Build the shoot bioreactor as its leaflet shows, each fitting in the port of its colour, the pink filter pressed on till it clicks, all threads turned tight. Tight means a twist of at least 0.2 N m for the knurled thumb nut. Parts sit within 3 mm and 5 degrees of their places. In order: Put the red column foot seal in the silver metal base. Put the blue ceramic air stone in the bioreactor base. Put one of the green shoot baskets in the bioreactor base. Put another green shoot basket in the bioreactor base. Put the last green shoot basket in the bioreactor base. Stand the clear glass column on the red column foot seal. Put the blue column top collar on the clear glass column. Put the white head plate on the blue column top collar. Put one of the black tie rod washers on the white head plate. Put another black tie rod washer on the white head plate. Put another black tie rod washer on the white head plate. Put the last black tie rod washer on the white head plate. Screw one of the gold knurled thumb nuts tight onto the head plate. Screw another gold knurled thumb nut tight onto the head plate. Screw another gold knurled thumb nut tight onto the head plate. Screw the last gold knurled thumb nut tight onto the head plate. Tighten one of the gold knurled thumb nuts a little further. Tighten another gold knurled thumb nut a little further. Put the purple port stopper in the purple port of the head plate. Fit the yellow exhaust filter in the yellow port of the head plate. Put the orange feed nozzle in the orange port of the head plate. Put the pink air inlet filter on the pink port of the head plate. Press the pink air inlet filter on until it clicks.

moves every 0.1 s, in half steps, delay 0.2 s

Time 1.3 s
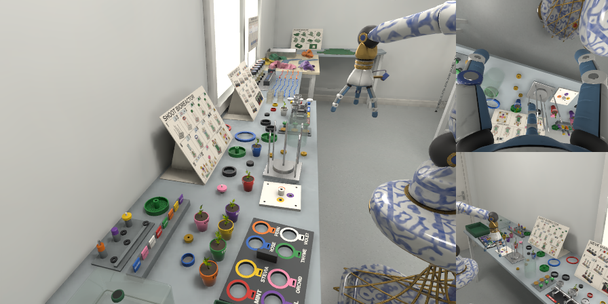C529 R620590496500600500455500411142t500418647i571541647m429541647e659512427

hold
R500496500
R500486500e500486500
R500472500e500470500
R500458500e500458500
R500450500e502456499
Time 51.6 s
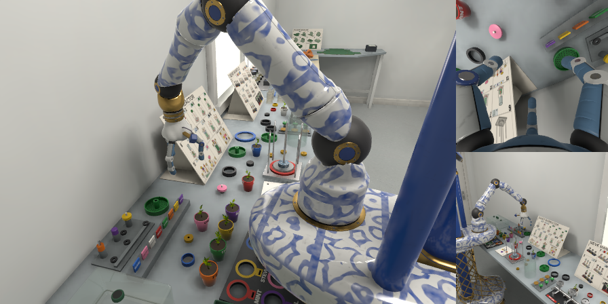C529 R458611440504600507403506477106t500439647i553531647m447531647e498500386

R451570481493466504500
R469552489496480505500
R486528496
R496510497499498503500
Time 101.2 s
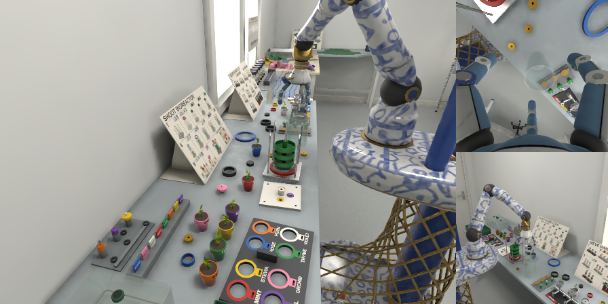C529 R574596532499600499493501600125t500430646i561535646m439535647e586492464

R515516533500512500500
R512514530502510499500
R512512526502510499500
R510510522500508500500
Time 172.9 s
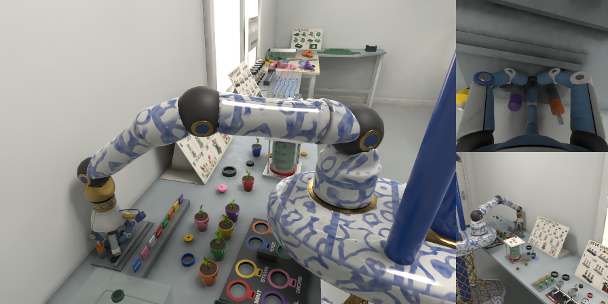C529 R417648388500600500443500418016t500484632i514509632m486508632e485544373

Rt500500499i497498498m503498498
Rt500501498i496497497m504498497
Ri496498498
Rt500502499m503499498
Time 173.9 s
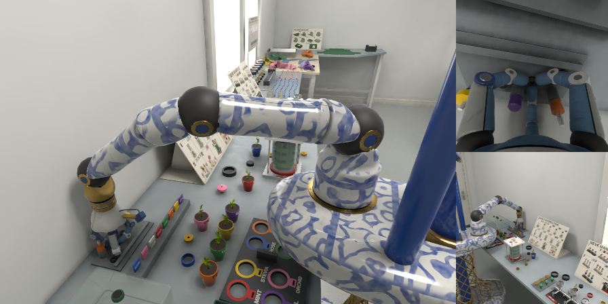C529 R417648388500600500443500418014t500485631i513507632m487508631e485544373

R500474500t500503499i496498498m504497498e504484495
R501470502t500504498i495497496m505496497e505480497
R500480500t500505498i494497496m506496497
R500492500t500505497
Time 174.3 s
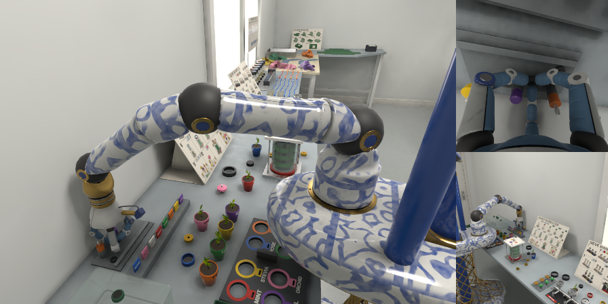C529 R417644388500600500442500418013t500485632i512507632m487507632e486541372

hold
hold
R500472500
R503440501500502500500
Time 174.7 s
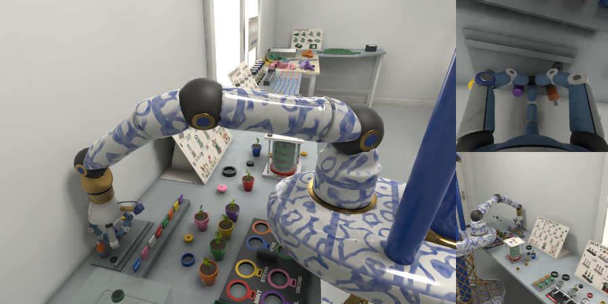C529 R417642388500600500442500418013t500485632i512507632m487507632e486540372

R513412511500504500500
R528406526500508500500
R554422548499516498500
R576446565499522498500e541420508
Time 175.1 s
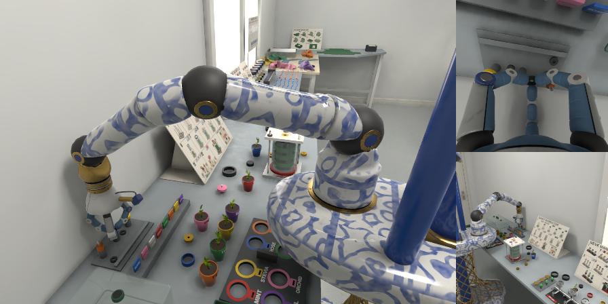C529 R419629389500600500441500419013t500485632i512507632m487507632e491528372

R589464577499524498500m506495496
R591470580502526499500
R592470582502526499500
R592470582501526497500
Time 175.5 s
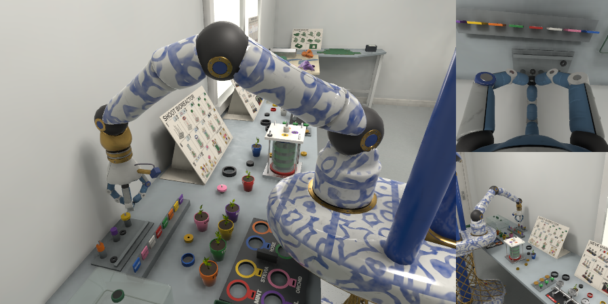C529 R435618403499600499429499429013t500485632i512507632m487507632e499512375

R591470580501526497500e538454525
R592470582501526497500e537460523
R591470580501526497500e538462525
R592470582501526497500e539464529
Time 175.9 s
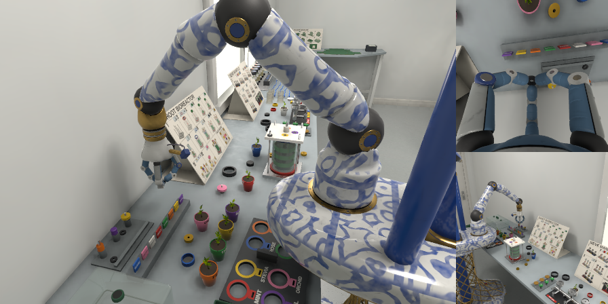C529 R454612419499600500417499444013t500485632i512507632m487507632e508501381

R592470582499526498500e537468530
R592470582500528500500
R592470582502528499500i495497497m505494495
R592470582501526497500
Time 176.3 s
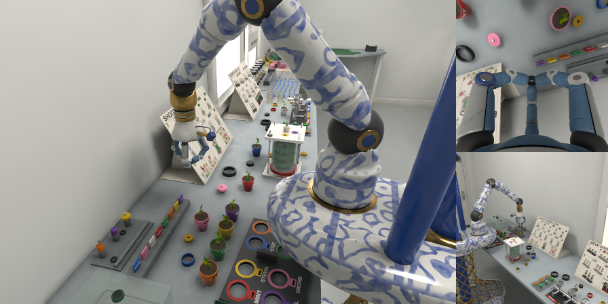C529 R473606435499600499408499460013t500485632i512507632m487507632e517494387

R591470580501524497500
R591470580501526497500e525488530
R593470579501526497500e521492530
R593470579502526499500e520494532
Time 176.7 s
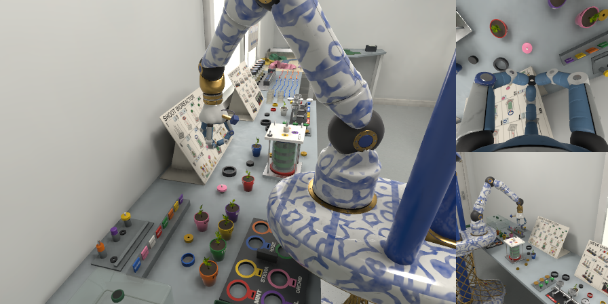C529 R492600451499600499403499478013t500485632i513507632m487505632e524490394

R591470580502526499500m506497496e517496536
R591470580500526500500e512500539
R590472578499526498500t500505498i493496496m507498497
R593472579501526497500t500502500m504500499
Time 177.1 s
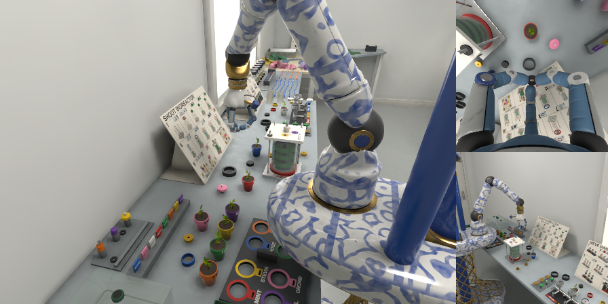C529 R509594466500600500400499494012t500486632i512507632m487505631e527488400

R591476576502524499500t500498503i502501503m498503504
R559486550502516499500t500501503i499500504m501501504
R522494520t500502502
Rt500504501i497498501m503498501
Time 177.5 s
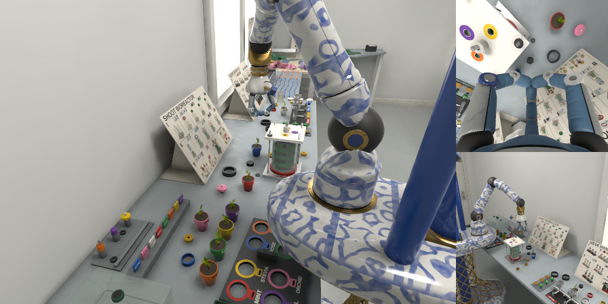C529 R530588483500600500401500515003t500489631i508504630m492504630e530490411

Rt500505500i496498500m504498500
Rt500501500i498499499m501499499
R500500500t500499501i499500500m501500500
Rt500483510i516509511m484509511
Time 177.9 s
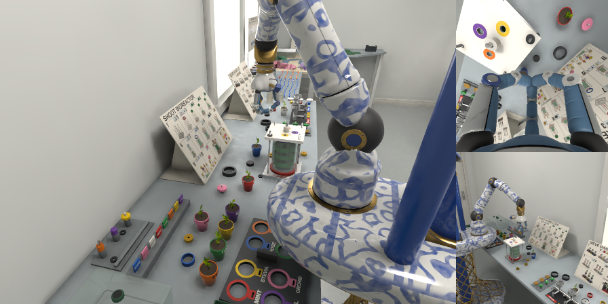C529 R531588484500600500401500516000t500492633i507504634m493504634e530490411

Rt500450518i541524518m458524518
Rt500439513i556532512m442533512
Rt500451503i542524504m452528502
Rt500473496i526515496m472516495
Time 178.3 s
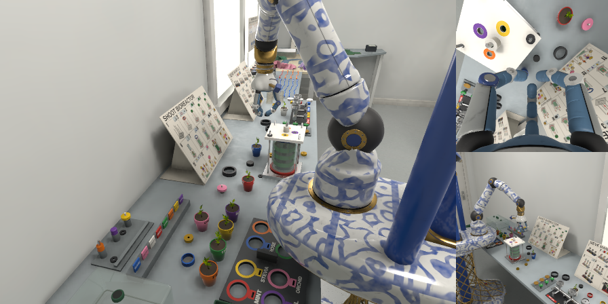C529 R531588484500600500401500516035t500473645i521513645m478513645e530490411

Rt500485496i515508496m488507496
Ri509505497
Rt500495499
hold
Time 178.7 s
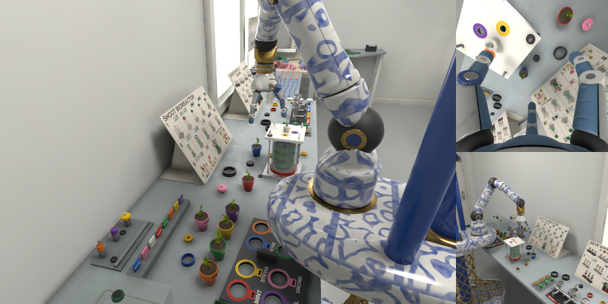C529 R531588484500600500401500516142t500420647i568539648m430540647e530490411

R485500497501502502500
R457502492500506504500t500501500
R426502485501510506500
R406504483502512508500
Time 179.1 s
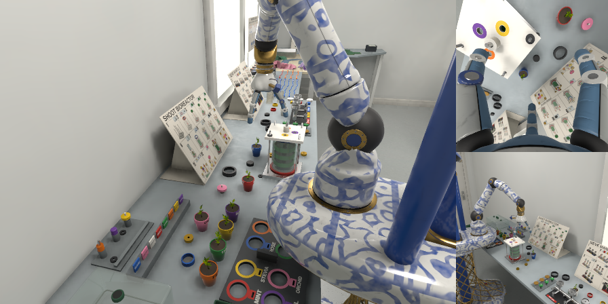C529 R529588484499600500401499517142t500417647i571541647m429541647e529490410

R403514480503512510500
R408534482501510511500
R431560485499508507500e459528504
R460586494500504504500e458536518
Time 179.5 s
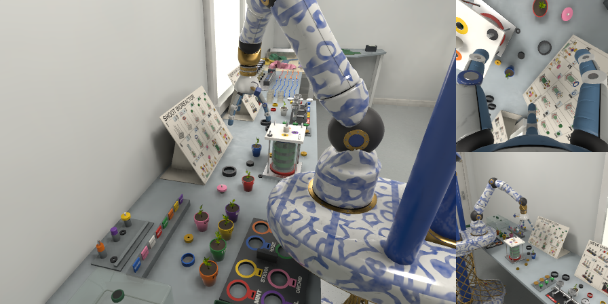C529 R512590481495600502403495524142t500418647i571541647m429541647e525491408

R485602497e462540530
R500606500e468540538
R504608500e473544542
R508608498e477546546
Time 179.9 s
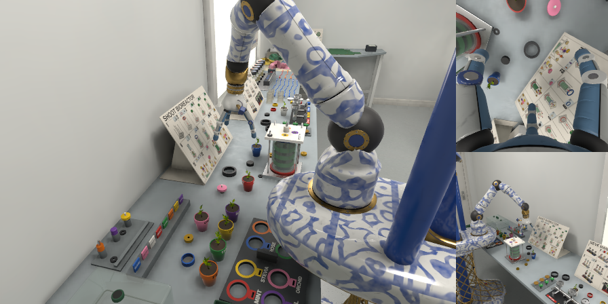C529 R502606479492600502404492527142t500418647i571541647m429541647e517498411

R512596496e483542544
R514576497e491534537
R512550498e495522525
R506522499
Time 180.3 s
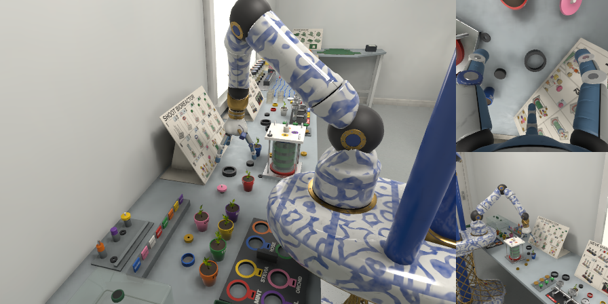C529 R504629479492600502404492527142t500418647i571541647m429541647e511509422

hold
hold
hold
R500500500
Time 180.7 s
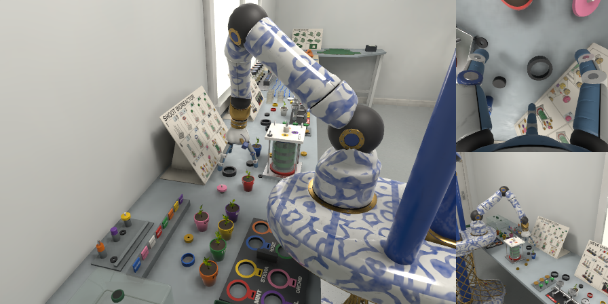C529 R505634478492600502404492527142t500418647i571541647m429541647e511511423

R509510500
R522528499498502501500
R527540499
R520540498
R508528498501500502500
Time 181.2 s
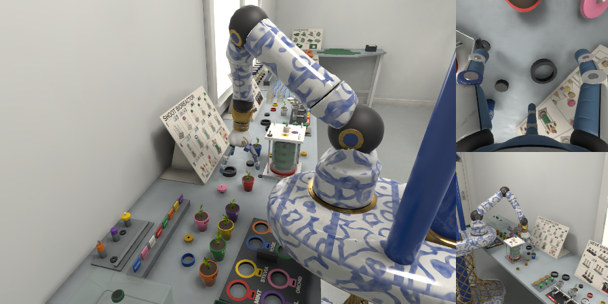C529 R508638478492600502404491528142t500418647i571541647m429541647e511512425

R504512498
hold
hold
hold
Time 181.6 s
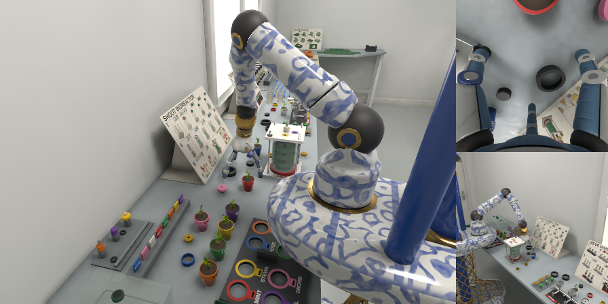C529 R510642478491600502404491528142t500418647i571541647m429541647e513514429

R501500502
R499502503501500497500
R499504503
R500504500
R500504500
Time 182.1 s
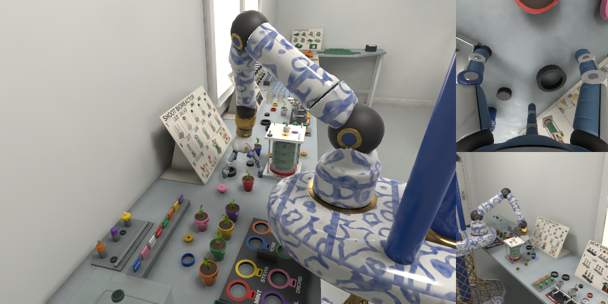C529 R510643478492600502404492528142t500418647i571541647m429541647e512515429

R500504500
R500504500
R500504500
R500500500
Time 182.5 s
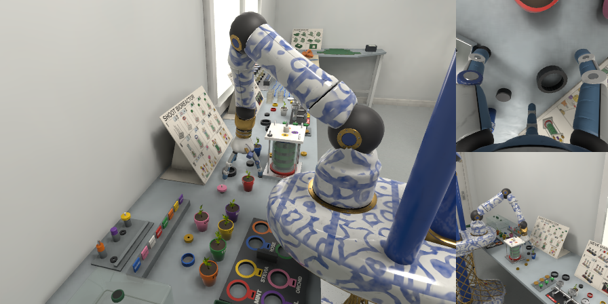C529 R510644478492600502404492528142t500417646i571541647m429541647e512515430

hold
Rt500501500
hold
hold
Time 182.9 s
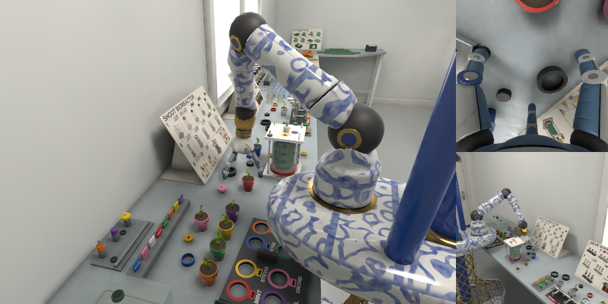C529 R510644478492600502404492528142t500418646i571541647m429541647e512515429

hold
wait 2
R496500502t500501501
R492500507
R487500509
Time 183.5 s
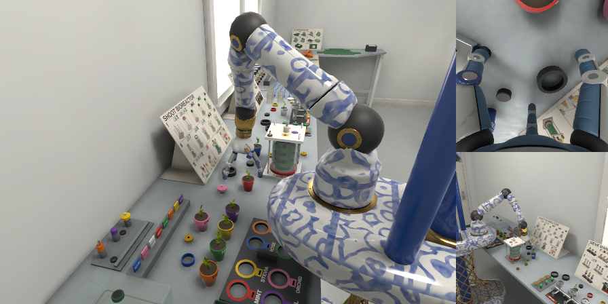C529 R510644478492600502404492528142t500418646i571541647m429541647e512515429

R485500510
R485500510
R486500512
R488500511
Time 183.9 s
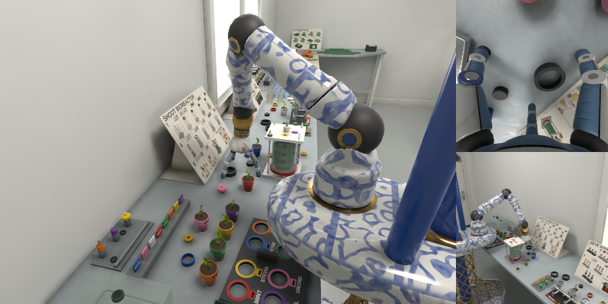C529 R507644480492600502404492528142t500418647i571541647m429541647e510517429

R488500511t500501500
R486500512
R486500512
R485500510
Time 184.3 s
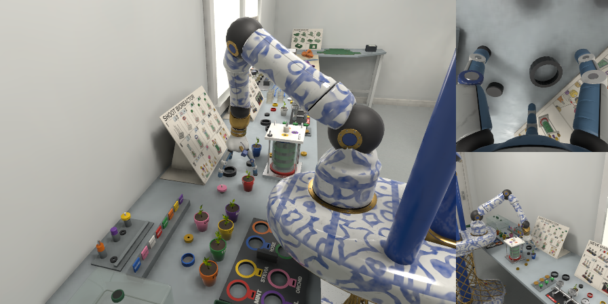C529 R505644482492600502404492528142t500418647i571541647m429541647e509518429

R487500509
R488500511
R488500511
R486500512
